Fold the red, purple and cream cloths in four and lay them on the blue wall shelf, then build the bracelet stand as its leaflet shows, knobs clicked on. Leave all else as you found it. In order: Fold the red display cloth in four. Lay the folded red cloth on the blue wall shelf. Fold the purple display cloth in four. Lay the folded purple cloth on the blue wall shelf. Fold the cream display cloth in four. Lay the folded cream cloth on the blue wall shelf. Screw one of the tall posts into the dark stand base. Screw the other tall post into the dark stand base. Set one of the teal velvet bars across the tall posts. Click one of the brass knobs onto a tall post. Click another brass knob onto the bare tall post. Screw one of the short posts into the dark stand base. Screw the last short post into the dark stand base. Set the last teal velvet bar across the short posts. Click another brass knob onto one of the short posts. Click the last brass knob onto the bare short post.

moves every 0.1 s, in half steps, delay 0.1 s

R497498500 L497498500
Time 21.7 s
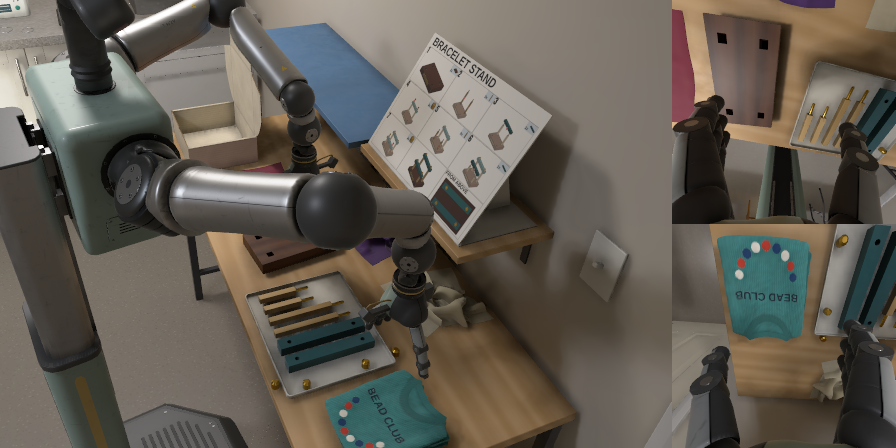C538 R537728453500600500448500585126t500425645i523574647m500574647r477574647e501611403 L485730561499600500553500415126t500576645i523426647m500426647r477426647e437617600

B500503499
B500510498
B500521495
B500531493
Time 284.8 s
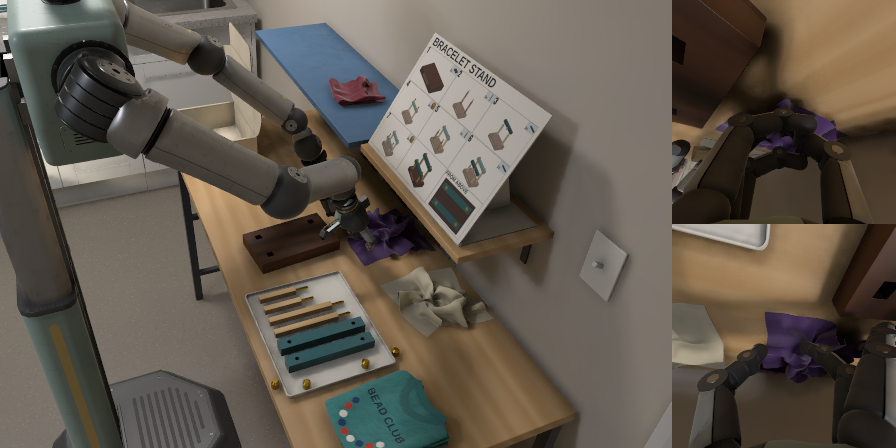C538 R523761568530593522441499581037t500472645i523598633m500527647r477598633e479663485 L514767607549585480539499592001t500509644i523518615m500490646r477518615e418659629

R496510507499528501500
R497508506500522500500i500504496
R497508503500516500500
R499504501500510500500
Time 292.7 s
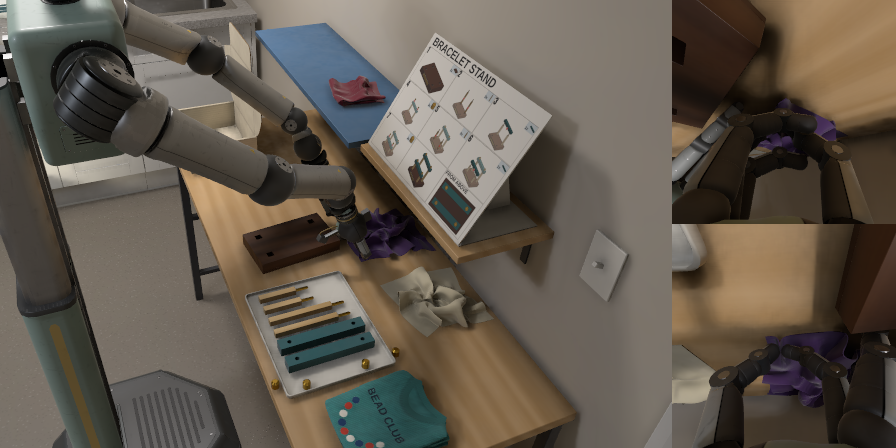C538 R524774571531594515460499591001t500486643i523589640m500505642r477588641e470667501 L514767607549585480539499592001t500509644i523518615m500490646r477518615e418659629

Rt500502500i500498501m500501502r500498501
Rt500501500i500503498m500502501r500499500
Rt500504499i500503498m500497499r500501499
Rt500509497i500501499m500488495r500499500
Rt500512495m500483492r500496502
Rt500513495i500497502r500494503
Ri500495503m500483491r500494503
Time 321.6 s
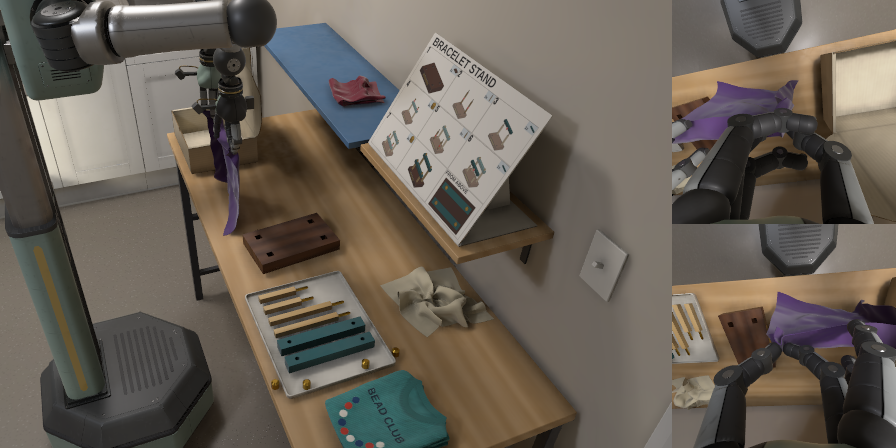C538 R436708601495600498462500592001t500488645i523577645m500506645r477577645e460604540 L416707646496600498483501599001t500509644i523518615m500491646r477519615e390606706

R466462487497502506500 L464462491499480507500
R464470486497502506500 L464470488497482506500
R466478487497502506500 L464478488499482504500e493480502
R463488487497502506500 L461488488500482506500e498472496
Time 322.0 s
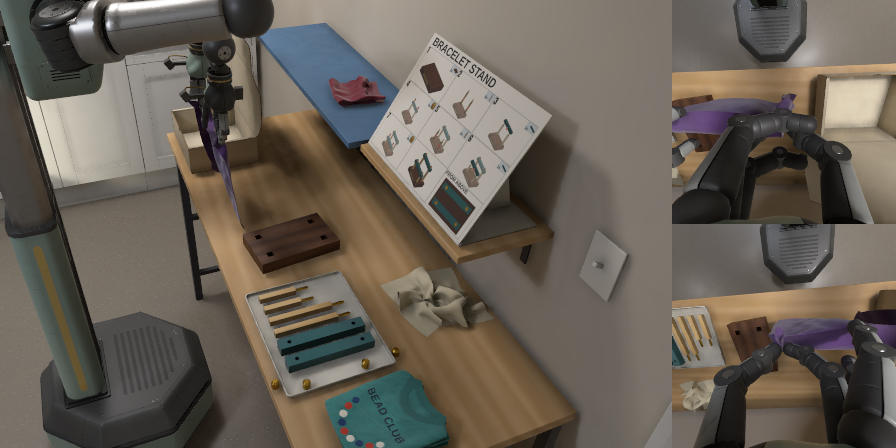C538 R428700598492600497463500593001t500488645i523577645m500506645r477577645e459598539 L409700644492600496469501595001t500509644i523518615m500490646r477519615e388600707

R460494484496502507500 L459494486497486509500e498484496
R458498483495502509500 L457498484498492511500
R457500481495502511500 L457500484496494513500
R454500482495502511500 L454498482496494513500
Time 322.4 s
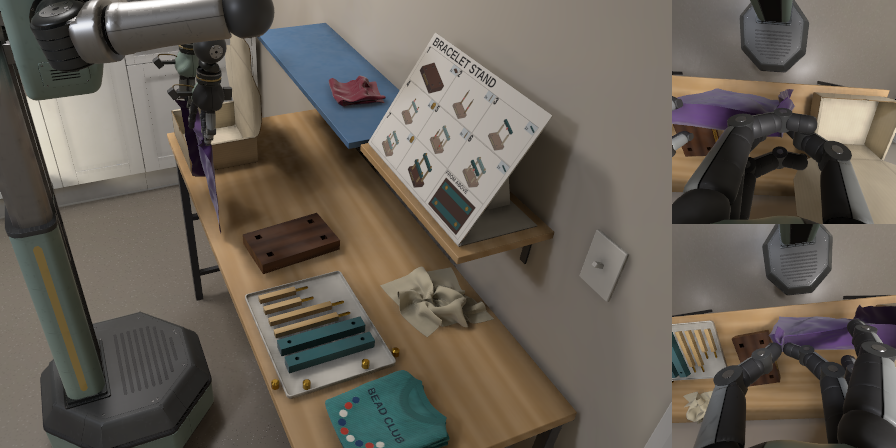C538 R420699595486599494464501593001t500488645i523577645m500507646r477577645e459598539 L400699641486599494461500592001t500509644i523518615m500490646r477518615e388596707

R453500480495502511500 L453498483496492510500
R453500480493502510500 L451500482496492510500
R458500483495502509500 L458500483496494510500
R466500487496502507500 L466500487497496509500
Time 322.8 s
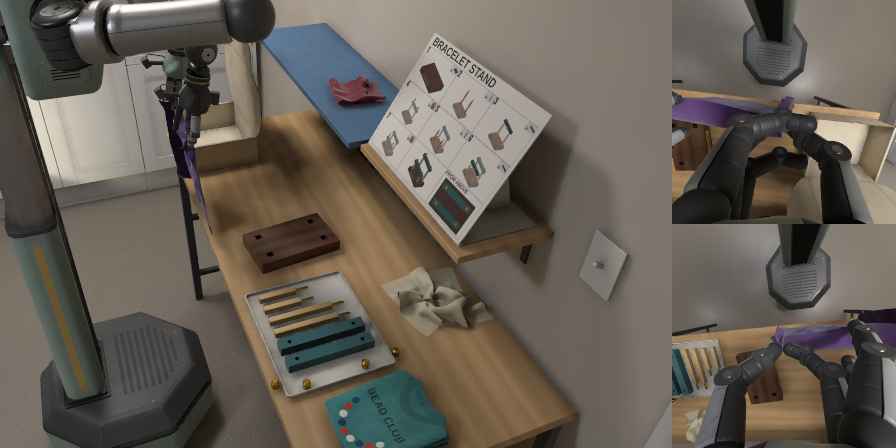C538 R410699591478597490465502594001t500488645i523577645m500507646r477577645e459601539 L391699637478597490456499590001t500509644i523518615m500490646r477518615e388599708

R476500491 L476498491
R484498493500500503500 L484498493500498503500
R493498496
Re500494497 L496500499
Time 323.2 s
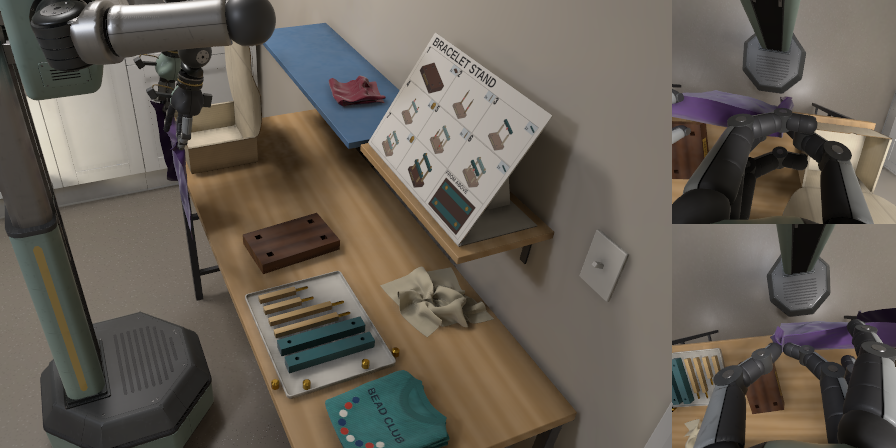C538 R406699589475596489466502594001t500488645i523577645m500507646r477577645e459603540 L386698635475596489454498589001t500509644i523518615m500490646r477519615e388601708

hold
hold
hold
hold
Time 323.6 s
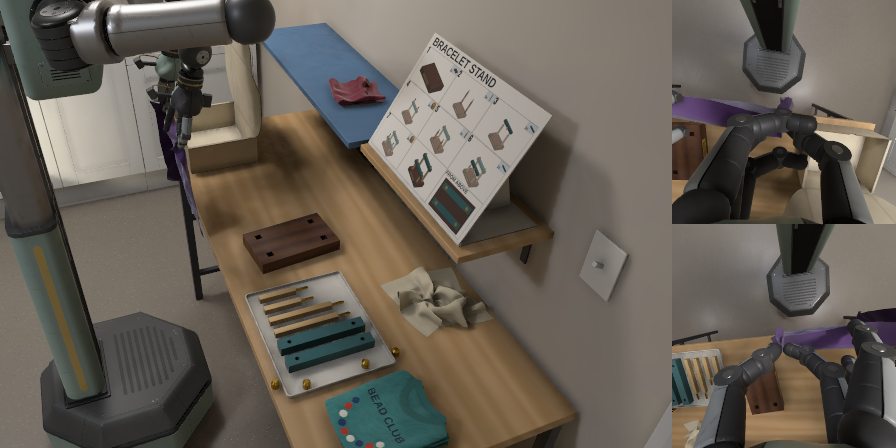C538 R406699589475596489466502594001t500488645i523577645m500507646r477577645e459602539 L386699635475596489454498589001t500509644i523518615m500490646r477518615e388601708

hold
hold
hold
hold
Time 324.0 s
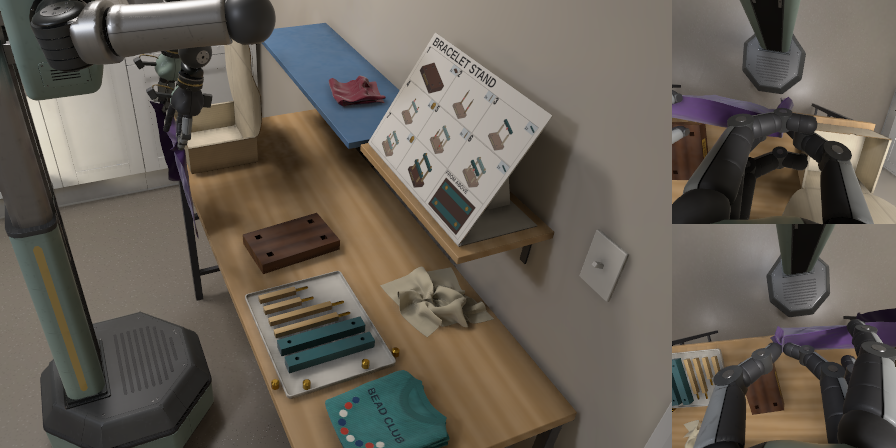C538 R406699589475596489466502594001t500488645i523577645m500507646r477577645e459602539 L386699635475596489454498589001t500509644i523518615m500490646r477518615e388601708

hold
hold
hold
hold
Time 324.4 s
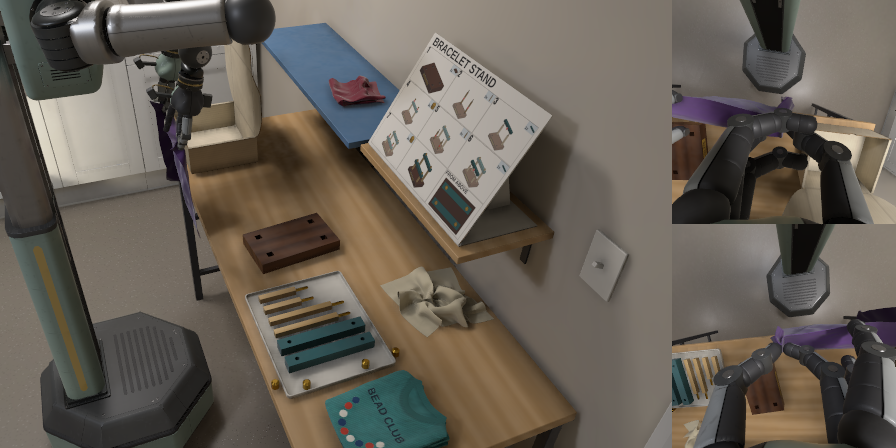C538 R406699589475596489466502594001t500488645i523577645m500507646r477577645e459602539 L386699635475596489454498589001t500509644i523518615m500490646r477519615e388601708

hold
hold
hold
hold
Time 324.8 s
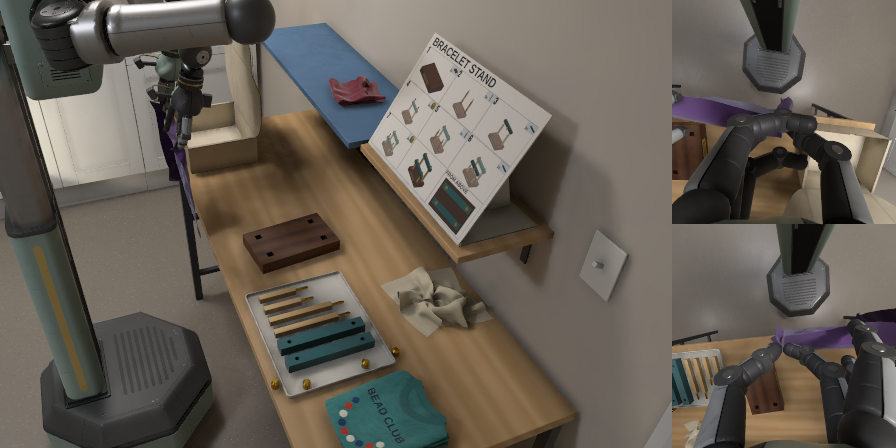C538 R406699589475596489466502594001t500488645i523577645m500507646r477577645e459602539 L386699635475596489454498589001t500509644i523518615m500490646r477519615e388601708

hold
hold
hold
hold
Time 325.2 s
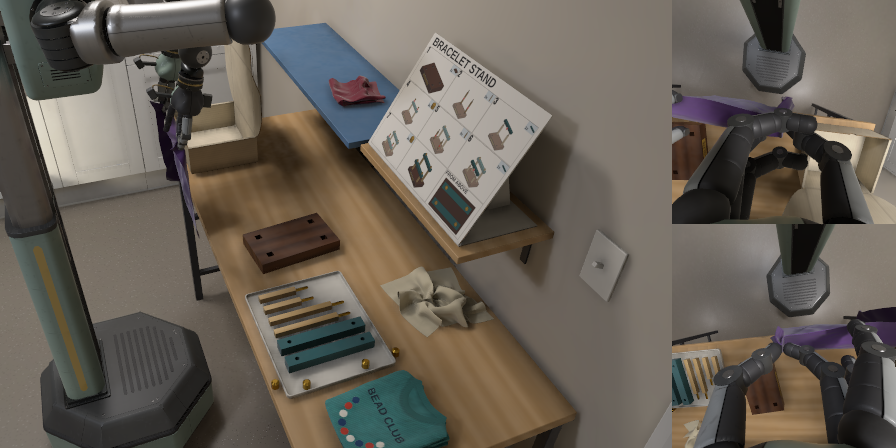C538 R406699589475596489466502594001t500488645i523577645m500507646r477577645e459602539 L386699635475596489454498589001t500509644i523518615m500490646r477519615e388601708

hold
hold
hold
hold
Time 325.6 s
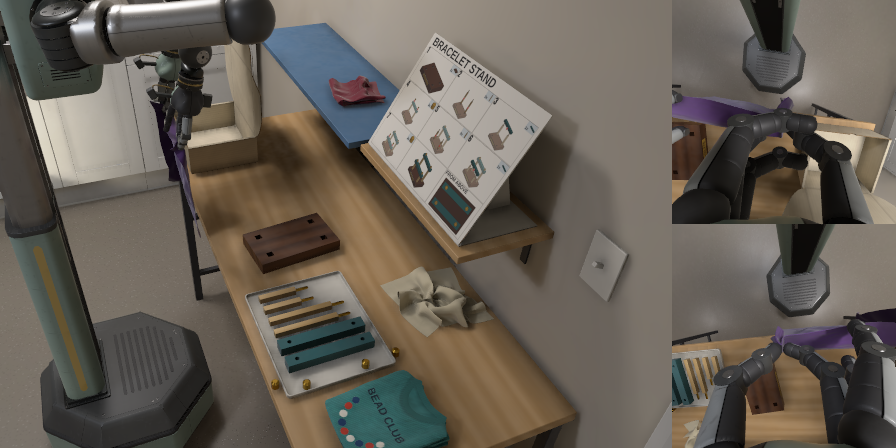C538 R406699589475596489466502594001t500488645i523577645m500507646r477577645e459602539 L386699635475596489454498589001t500509644i523518615m500490646r477519615e388601708

hold
hold
hold
hold
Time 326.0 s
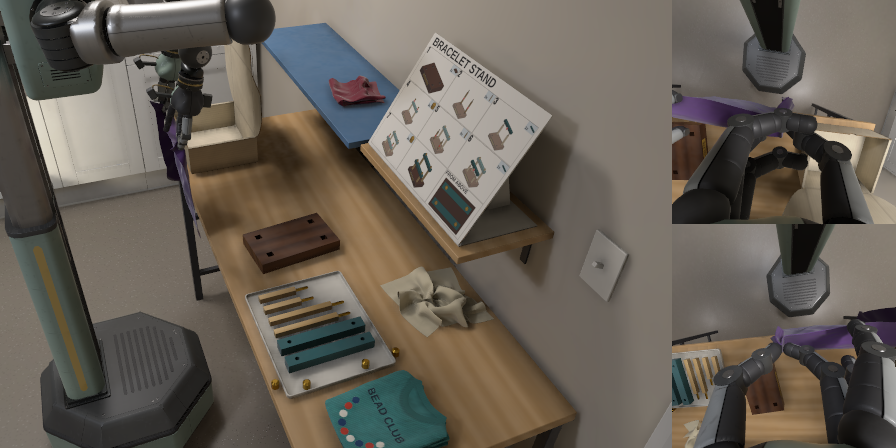C538 R406699589475596489466502594001t500488645i523577645m500507646r477577645e459602539 L386699635475596489454498589001t500509644i523518615m500490646r477519615e388601708

hold
hold
hold
hold
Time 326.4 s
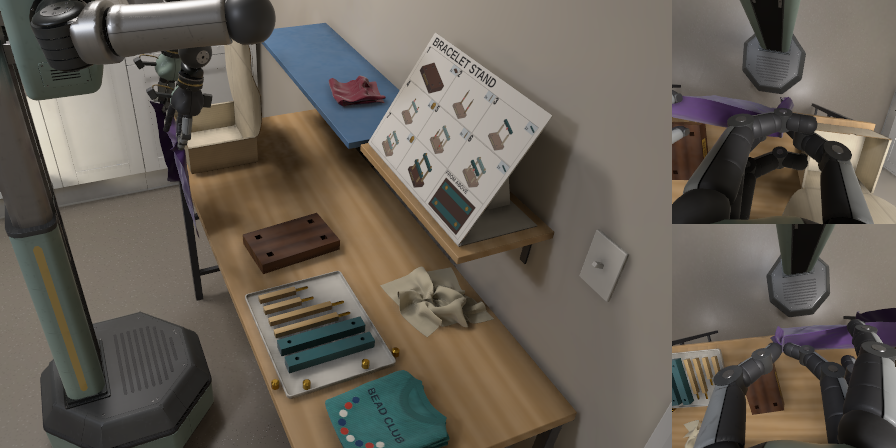C538 R406699589475596489466502594001t500488645i523577645m500507646r477577645e459602539 L386699635475596489454498589001t500509644i523518615m500490646r477519615e388601708

hold
hold
hold
hold
hold
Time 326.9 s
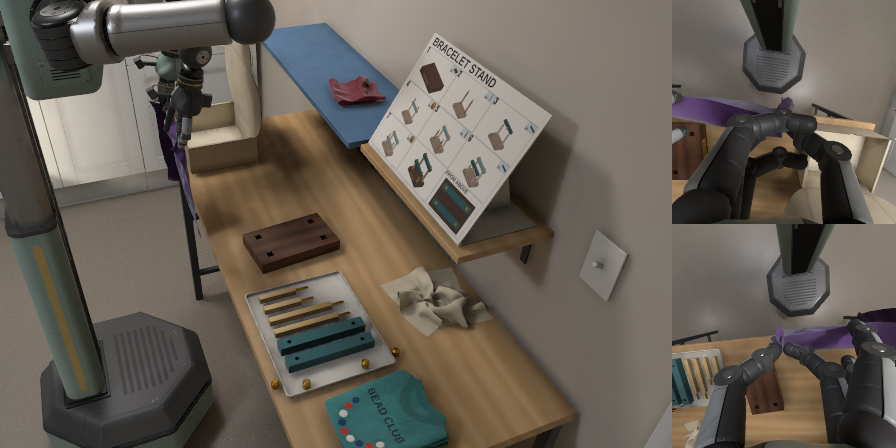C538 R406699589475596489466502594001t500488645i523577645m500507646r477577645e459602539 L386699635475596489454498589001t500509644i523518615m500490646r477519615e388601708

R497500500 L499500499499502501500
R496502499 L499502499497506500500e500496497
R497504497 L497504500497510497500
R497506497 L496506499497516497500
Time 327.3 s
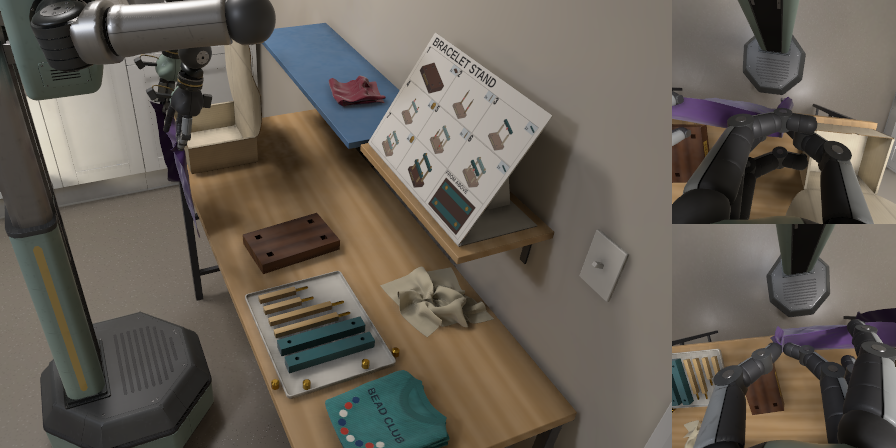C538 R406700589475596489466502594001t500488645i523577645m500507646r477577645e459602540 L386699635475596489457499590001t500509644i523518615m500490646r477519615e388600708

R496510499 L496510496494522497500
R496512499 L497512497493528496500
R497514500 L496512499493530496500
R497514500 L496514499493530496500
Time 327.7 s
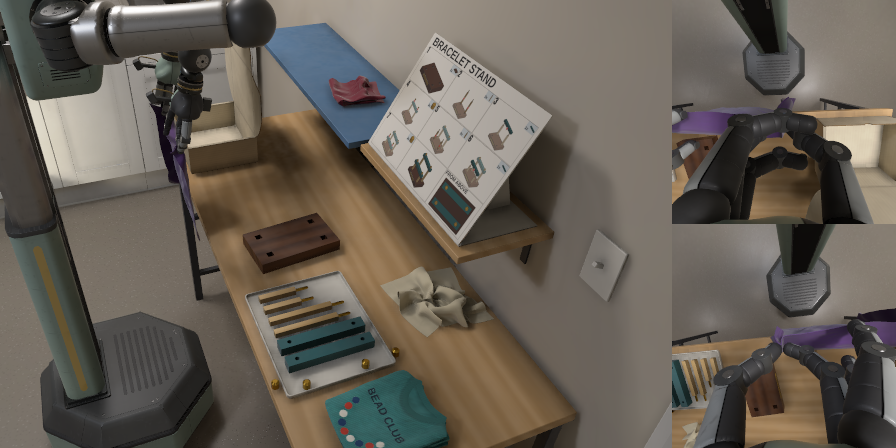C538 R406702589475596489466502594001t500488645i523577645m500507645r477577645e460604540 L386701635475596489473504596001t500509644i523518615m500490646r477519615e389602707

R496514499 L497514497493530496500
R497512497 L497514497493530496500
R497512497 L497514497491530497500
R496514499 L497514497491528497500
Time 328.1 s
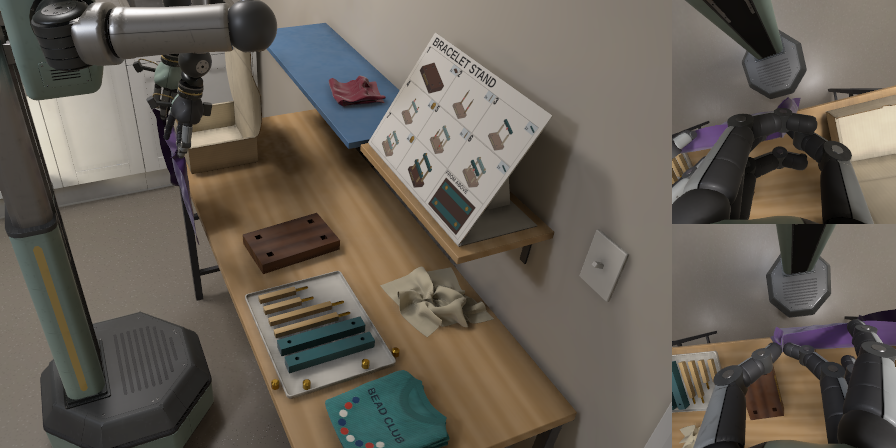C538 R405706589475596489466502594001t500488645i523577645m500506645r477577645e460606541 L386705634475596489496510599001t500509644i523518615m500491646r477518615e390604707

R496514499 L499514499493528496500
R497514500 L499514499493530496500e507498493
R497514500 L497512497493530496500e505502494
R499514499 L496514499493530496500e504504496
